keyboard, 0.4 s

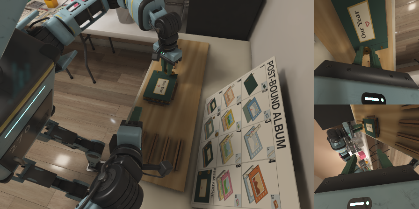R -68 416 241, 6 41 91, -10 91 -40, 60. L 23 536 563, -1 100 1, -71 -1 71, 20. Camera 1436, -3 81 58, 100 4 0

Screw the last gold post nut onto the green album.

L> a27 f1 w4 q31 x20
